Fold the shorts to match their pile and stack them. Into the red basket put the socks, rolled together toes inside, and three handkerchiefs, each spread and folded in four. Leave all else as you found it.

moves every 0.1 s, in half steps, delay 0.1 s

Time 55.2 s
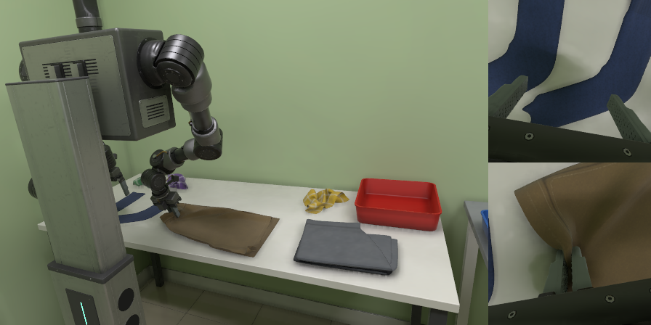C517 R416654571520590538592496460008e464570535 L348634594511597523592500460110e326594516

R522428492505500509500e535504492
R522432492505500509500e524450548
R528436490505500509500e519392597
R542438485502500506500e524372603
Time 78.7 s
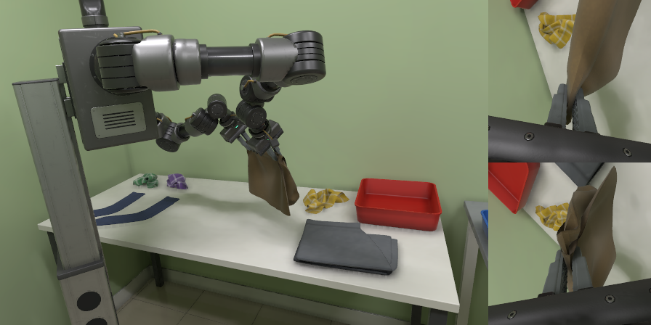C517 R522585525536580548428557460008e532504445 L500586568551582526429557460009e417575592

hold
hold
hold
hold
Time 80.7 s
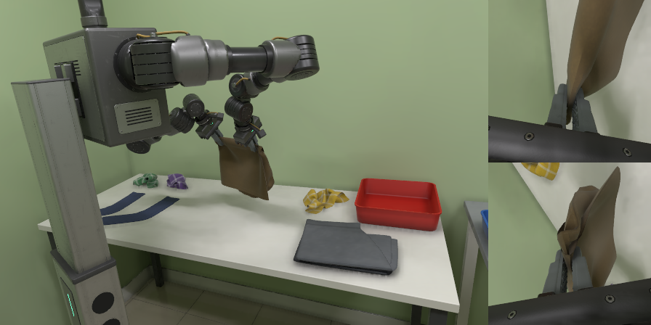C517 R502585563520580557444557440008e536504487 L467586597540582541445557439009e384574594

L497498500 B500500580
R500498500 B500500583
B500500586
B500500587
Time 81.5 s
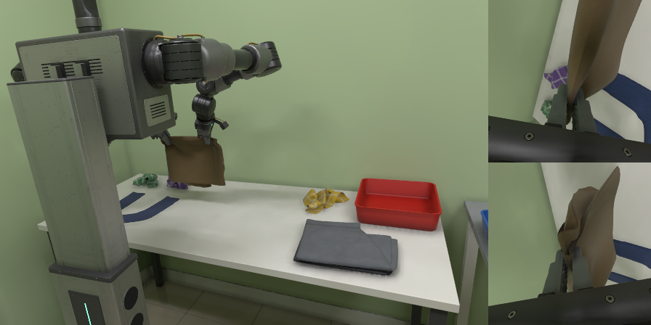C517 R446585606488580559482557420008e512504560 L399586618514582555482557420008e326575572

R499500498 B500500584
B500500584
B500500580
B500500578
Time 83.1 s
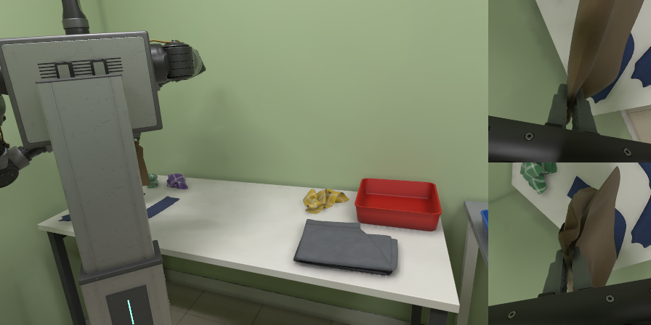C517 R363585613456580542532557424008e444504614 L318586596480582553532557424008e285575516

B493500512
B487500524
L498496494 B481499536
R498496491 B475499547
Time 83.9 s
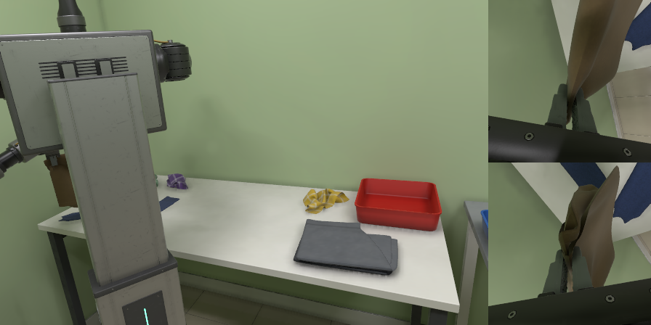C517 R340586585447580529550557434008e418504606 L301586557467582547550557435008e288575471

L500496494 B458497578
B456497581
B456497582
B457497580
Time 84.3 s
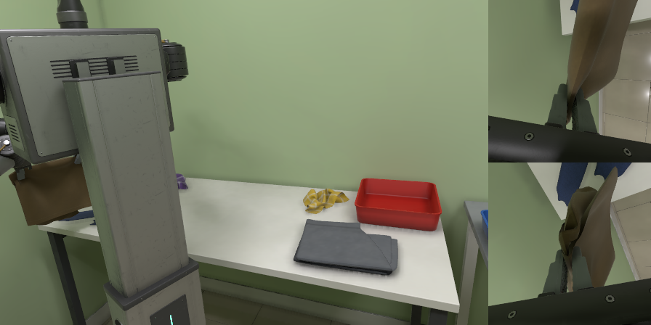C517 R327585558443580518562557446008e401504596 L294586523459582539562557446008e297575441

B458497577
B461497572
B466498564
B470498555
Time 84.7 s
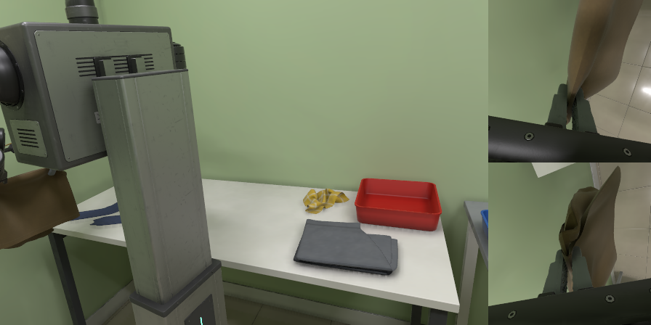C517 R319585526440580505572557461008e383504579 L295586485451582529572557461008e316575405

B475499544
L500500506 B481499534
R502500506 B488499523
B494499512
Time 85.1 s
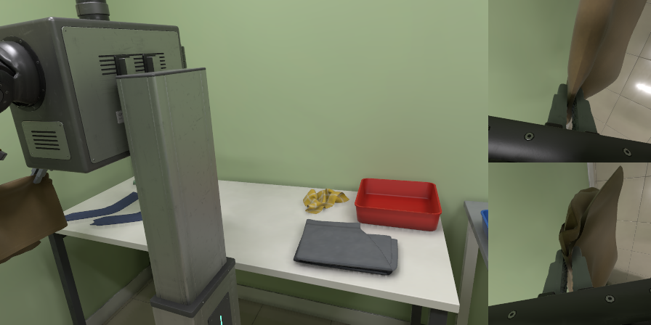C517 R319585507439580498576557470008e373504566 L300586463447582523576557470008e333575384

R500502506 L498502504 B495499504
B489499500
B478499500
B467499499
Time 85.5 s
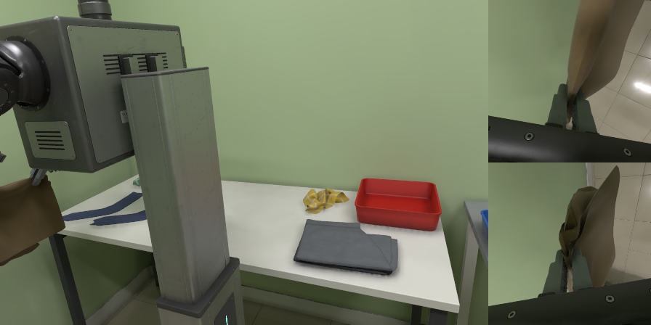C517 R320586506440580497577557471008e375505565 L301587462448582522577557471008e336575383

B457500497
L510492494 B449500496
B442500497
B436500499
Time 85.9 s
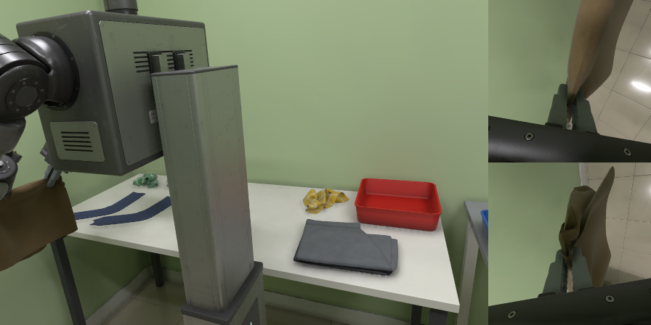C517 R341585497440580497577557471008e396505556 L322586453447582522577557471008e357575374

B432500499
B429500499
B429500499
B429500499
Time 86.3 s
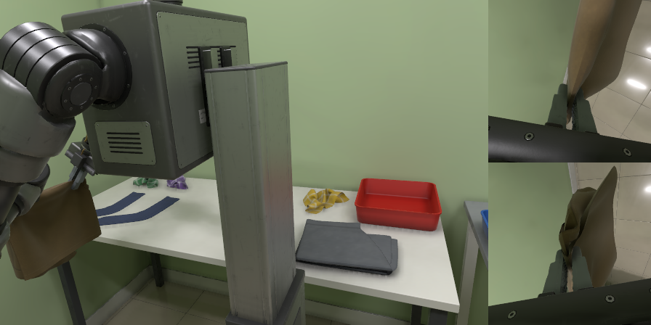C517 R364586487440580497577557471008e415505548 L345586443447582522577557471008e376575365

B433500500
B438500500
B445500499
B451500499
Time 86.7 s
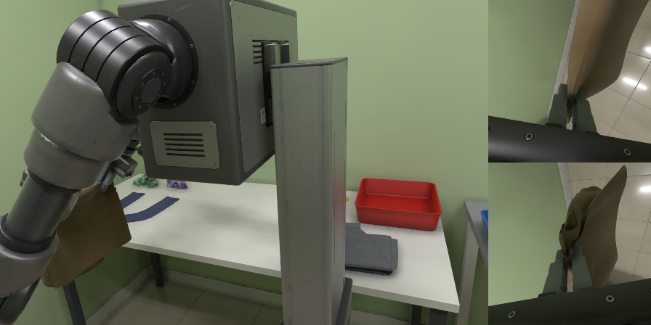C517 R390585477439580497577557471008e441505537 L371586432447582522577557471008e402575354

B461500500
B470500500
B482500500
B492500499
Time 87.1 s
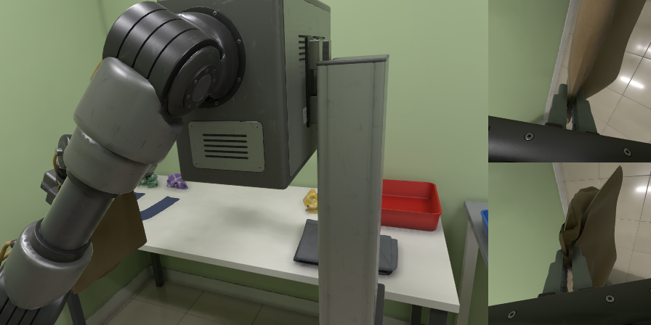C517 R404585471439579497576557471008e457505530 L385586426447582522576558471008e418575348

B499500497
B501500492
B501500485
B500500477
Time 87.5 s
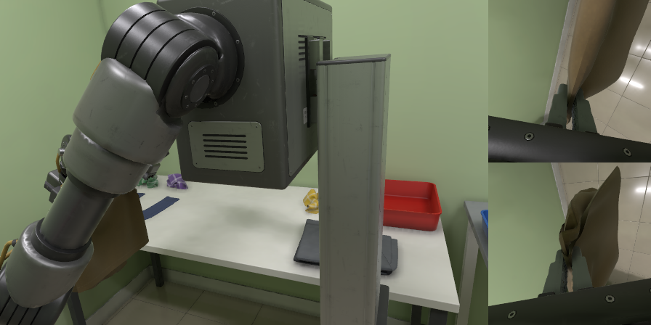C517 R405586474440580499576557469008e462505531 L385586430448582524576557469008e418575350

R507496502 L506496500 B500500469
B500500461
B500500454
B500500447
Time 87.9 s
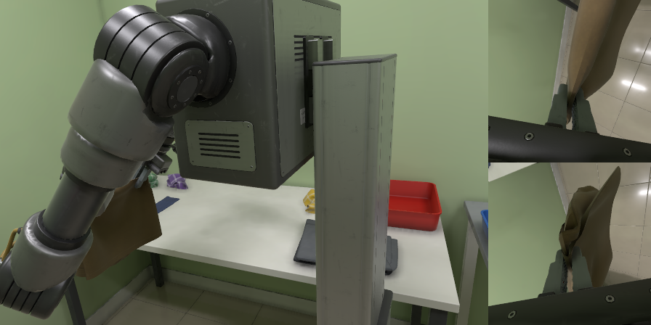C517 R415585486440580505572557461008e477505537 L390586444451582529572557461008e414575361

B500500441
L503496500 B500500436
B500500431
R504498502500502500500 L503498500500502500500 B499500427
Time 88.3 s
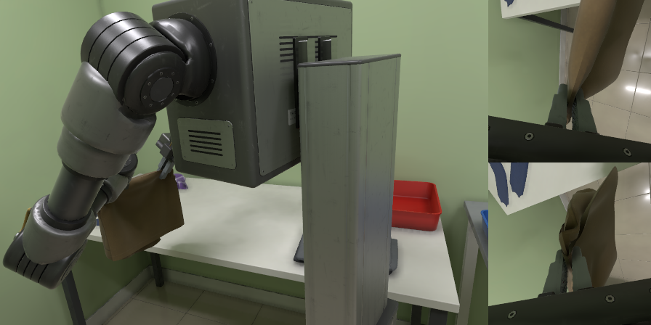C517 R432585504442580516564557448008e502505543 L400586468457582538564557449008e408574381

B499500423
B500500420
L502498499 B500500417
B500500413
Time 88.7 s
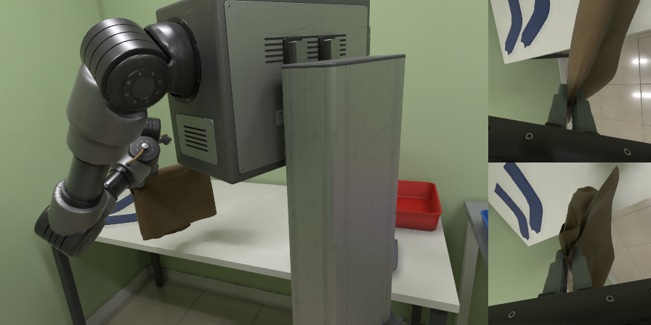C517 R458585521447580529550557435008e535504543 L419586493467582547550557435008e407575407

B500500412
B500500412
B500500413
L500498497 B500500411
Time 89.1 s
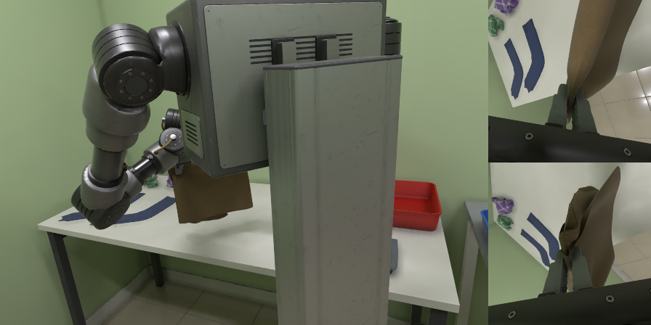C517 R486586532455580540534557425008e562504538 L442586514478582553534557425008e411575429

R502498499 B500500413
B499500415
B499500418
B500500420
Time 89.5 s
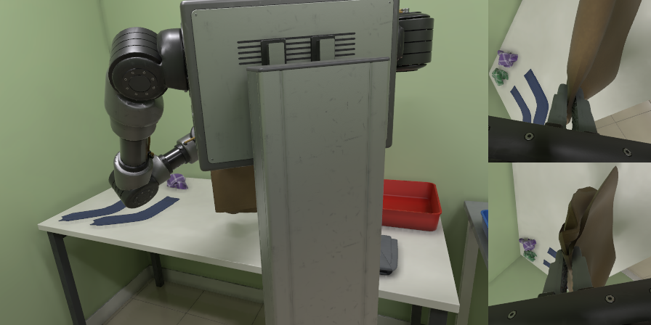C517 R525585536468580551512557419008e603504518 L477586531494582557512557419008e425575461

B500500425
B500500427
B500500433
R499498498 B500500438
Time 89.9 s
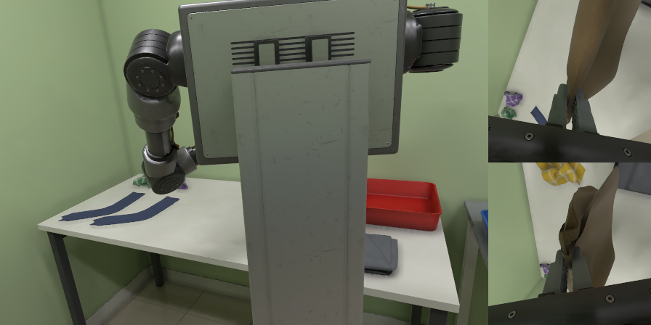C517 R550585533478580556497557418008e620504503 L502586537504582557497557418008e436575476

B500500444
L496498498 B500500450
B500500456
B500500464
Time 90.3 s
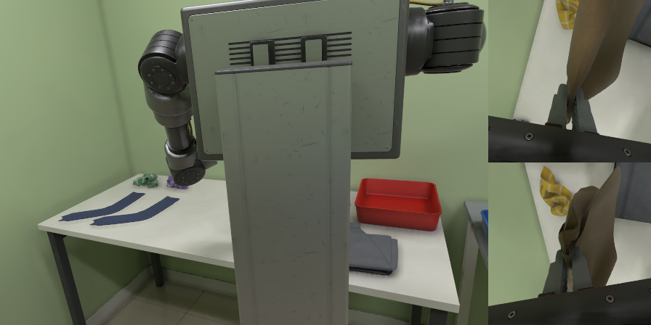C517 R572585526488580559483557420008e638504482 L525586538514582555483557420008e452575491

R498500501 B500500471
B500500478
R497500500 L497498500 B500500485
R497498500 B500500492
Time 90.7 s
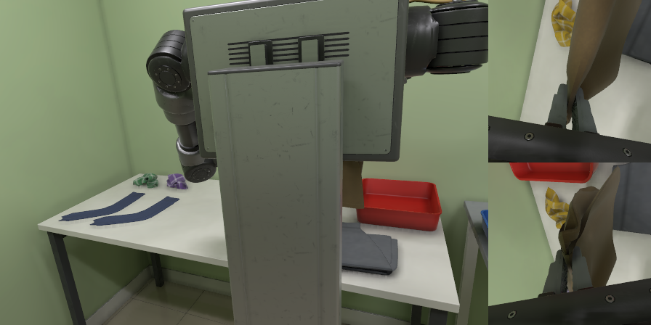C517 R580585523492580560478557421008e643504475 L534586538518582554478557421008e458575495

Re497494503
R497498500502500499500 L497500500
hold
hold
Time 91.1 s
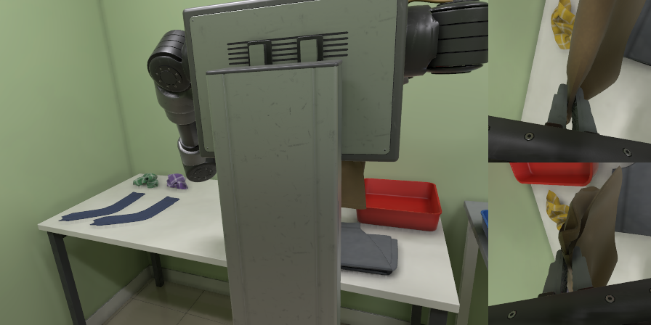C517 R581585522493580560477557421008e643504473 L535586538518582554477557421008e459575496

hold
hold
hold
hold
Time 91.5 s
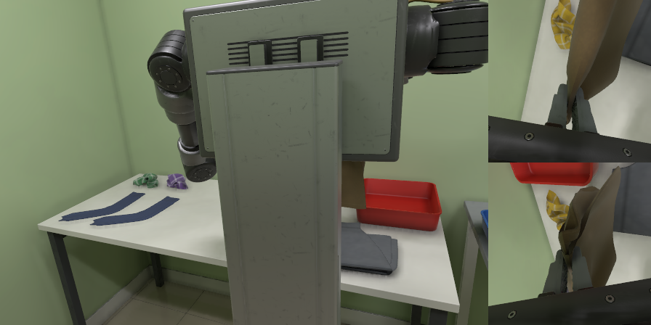C517 R581585522493580560477557421008e643504473 L535586537518582554477557421008e459575496

hold
hold
hold
hold
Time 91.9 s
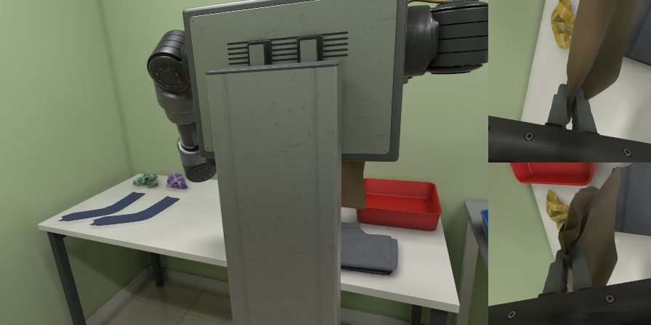C517 R581585522493580560477557421008e643504473 L535586538518582554477557421008e459575496

hold
hold
hold
hold
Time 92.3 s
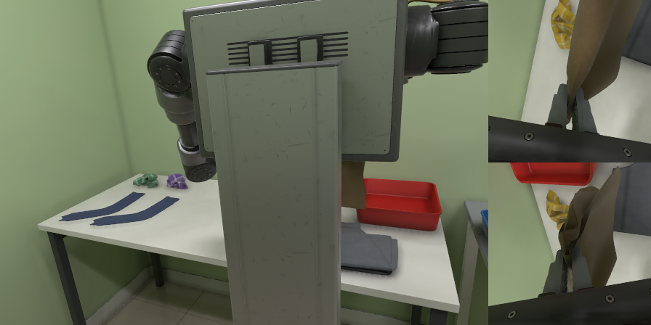C517 R581585522493580560477557421008e643504473 L535586538518582554477557421008e459575496

hold
hold
hold
hold
hold
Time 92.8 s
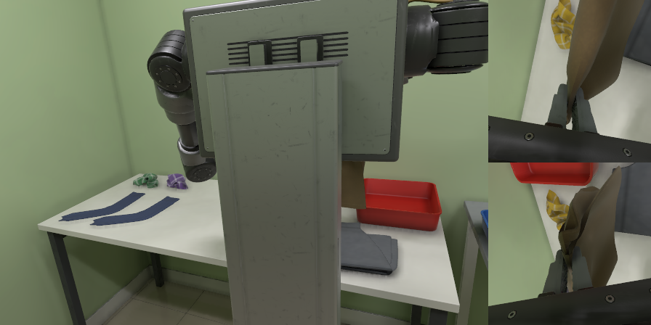C517 R581585522493580560477557421008e643504473 L535586538518582554477557421008e459575496

R521500500502506499500 L520500499503500500500
R543502501502510496500 L541500499
R558502501502512496500 L557500499504502499500
R560504500502512496500 L558500498504502499500
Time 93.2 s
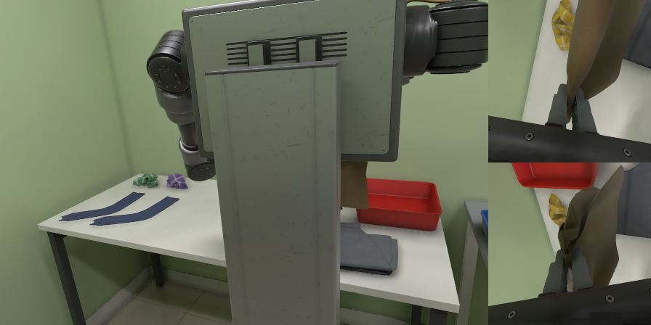C517 R584586523496579561476558422008e645504472 L538586538518582555477558422008e462574497

R558502501502514496500 L556500498506502500500
R555502501502514496500 L554500499
R554502502503514495500e520494486 L552500500504502499500
R551506502503512495500 L550502500504502499500
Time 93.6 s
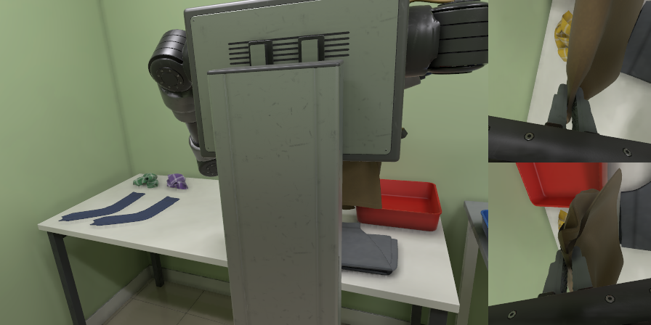C517 R596586523503579562471560425008e650504468 L550587538518580557476560424008e470572499

R538520505503508495500 L534518503504502499500
R519538507503504497500 L516536507504500499500
R506548510504502499500 L503550510506500498500
R501550510504502499500 L499550511506500498500
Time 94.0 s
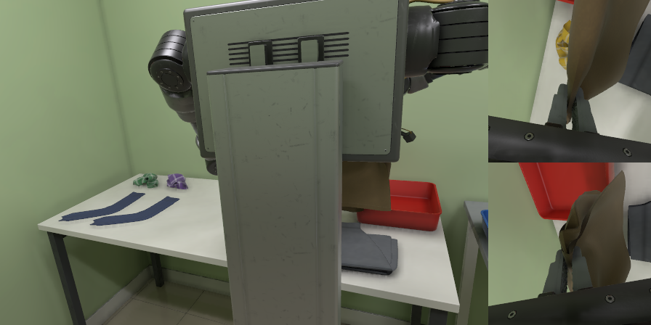C517 R603591524509577563468562428008e653509465 L558591539519578560477562425008e475573498

R499548498 L496548498
R494546484e498536494 L493546485
R494542474e499530493 L489544475
R492540472e499530493 L490542472
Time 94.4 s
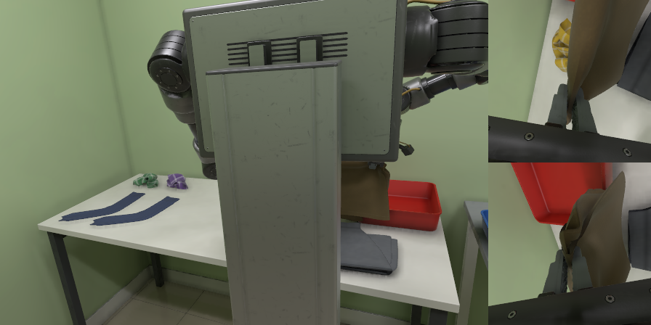C517 R603601523509576564468563429008e653516464 L557601538519577561477564427008e472575496

R491534471e501528492 L490532469
R490524469e502522493 L487524469
R489518468e500518494 L487516469
R490516466e500518494 L489516468
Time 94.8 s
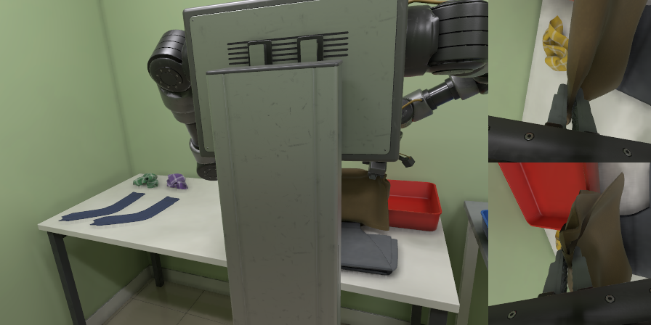C517 R601606519509576564468563429008e653520463 L555607533519577561477564427008e470574496

R490516466e500518494 L490514466
R490516466e500518494 L489516468
R490516466e500518494 L487516466
R489516465e499520493 L487514466
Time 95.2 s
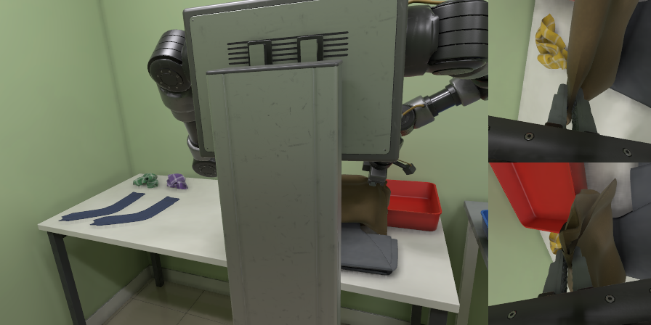C517 R599610512509576564468563429008e653523462 L553610527519577561477564427008e468573499

R489516465e499520493 L488512463
R489516462e498518494 L489514462
R489514462 L489514462
R489514465 L489514465
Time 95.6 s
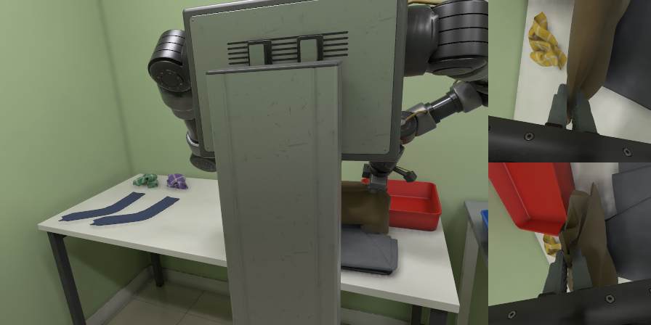C517 R597613504509576564468563429008e652528460 L551614519519577561477564427008e467568503

R492508478 L491508476
hold
hold
hold
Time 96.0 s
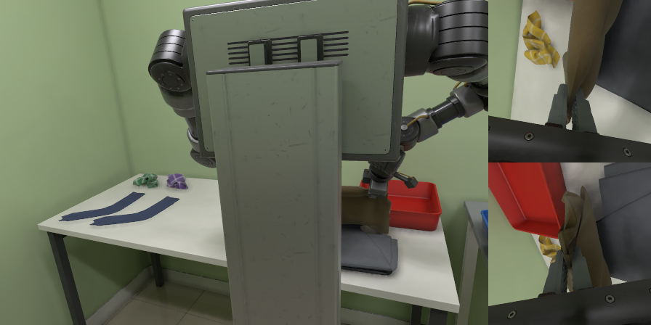C517 R595615500509576564468563429008e652529460 L550615515519577561477564427008e468567504

R502500499
hold
hold
hold
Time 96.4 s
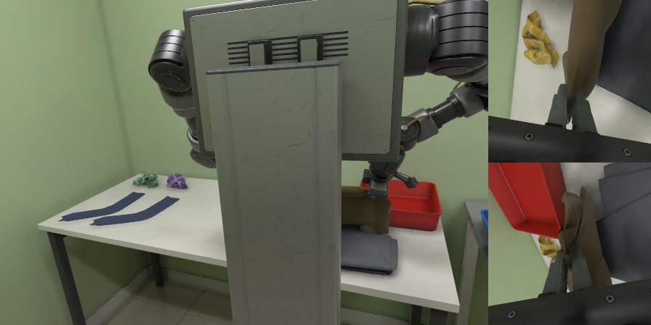C517 R595615500509576564468563429008e652529460 L550615515519577561477564427008e468567504

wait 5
Re502504496
R500500500e515528472
Re526554441
Re528572422
Re521570422
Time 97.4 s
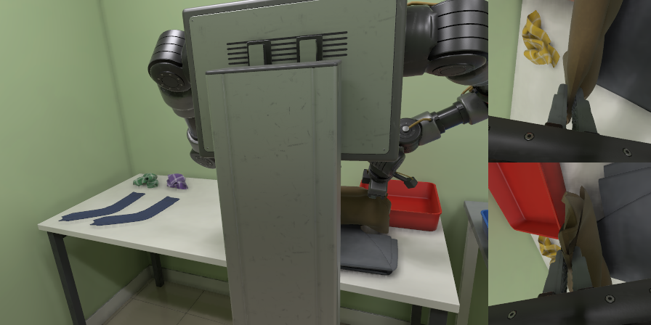C517 R595615501509576564468563429008e656538450 L550615515520577561477564427008e468567504

Re515568422 L499500498
Re507566424
Re498566426
Re493562430
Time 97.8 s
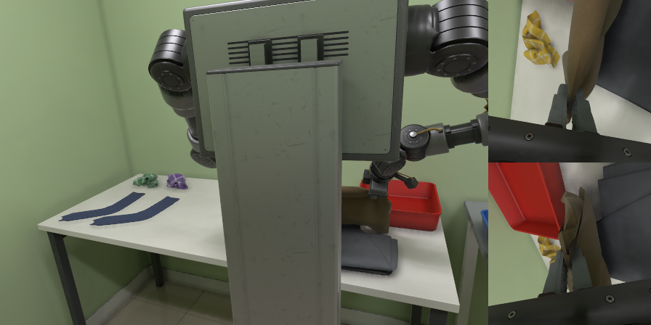C517 R596615500509577564468563429008e658548439 L550615515519577561477564427008e468567504

Re488562429
Re482556435
Re476556437
Re470554439
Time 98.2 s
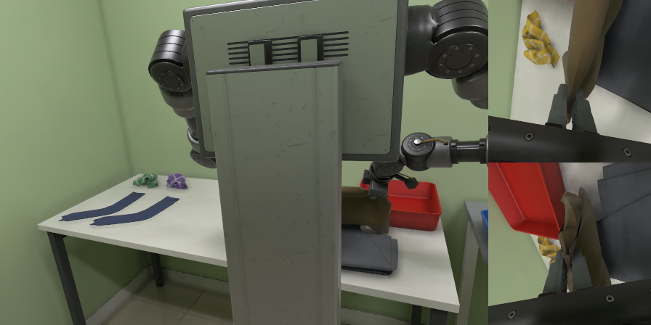C517 R595615500509576564468563429008e654564422 L550615515519577561477564427008e468567504

Re465554443
Re461550447
R503494503e455548449
Re449546452
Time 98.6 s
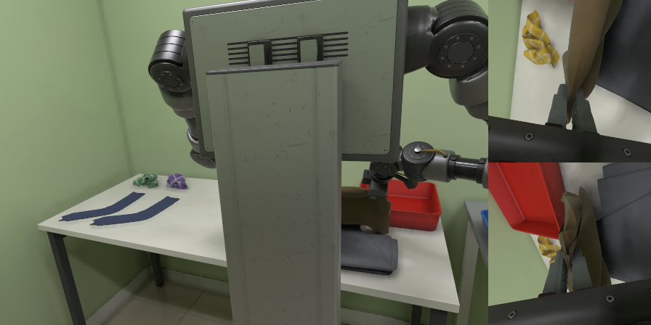C517 R595615500509577564468563429008e648572413 L549615515519577561477564427008e468568504

Re443546454
Re440542459
Re432542463
R503498503503502497500e428538467
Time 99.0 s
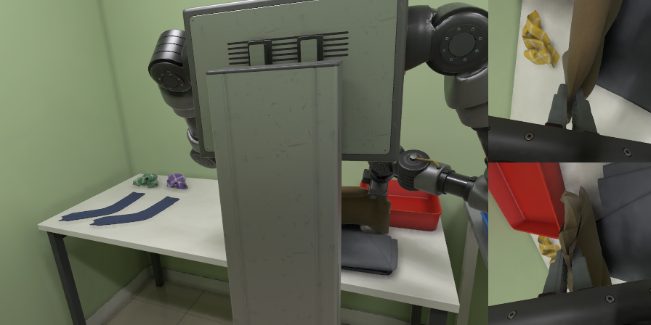C517 R595615500509577564468563429008e635582402 L549615515519577561477564427008e468568504

R503500500e426534471 L499500498
R501508489e465516477 L495508488
R497518474e504500483 L491518474
R496524467e527490485 L490524464
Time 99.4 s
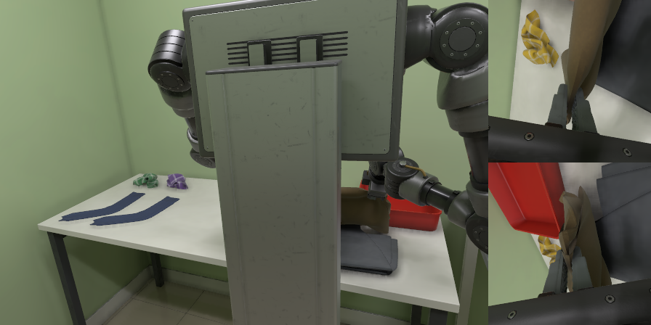C517 R595616499509576565468564430008e621589396 L549616514520577561477564427008e468567504

R492528462e519492482 L491526461
R490528464e508496478 L489526462
R488528463e499500474 L486526462
R487532466e495502473 L486530465
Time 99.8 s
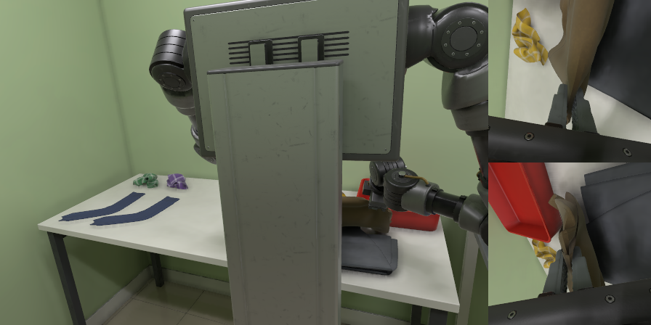C517 R593621492509576565468564430008e624588392 L547622507519577561477564427008e471565506

R489538468e494502468 L487536466
R491542468e493500467 L490540466
R491542468e493500467 L490542466
R490540466e493500470 L489542465
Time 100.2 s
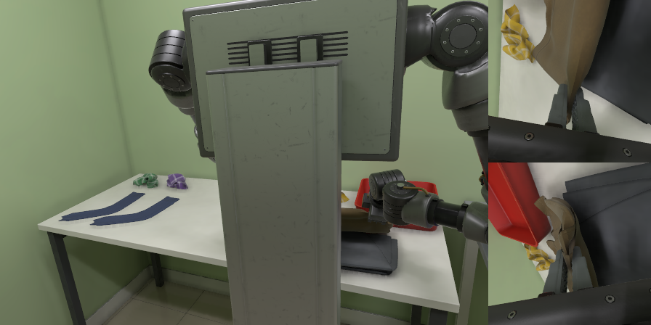C517 R591629485510576565468564430008e623588387 L545629500519577561477564427008e474565506

R489540468e494500471 L487542466
R490536469e495498475 L488536471
R492534475e495498478 L491532474
R494530477e495500481 L492528475
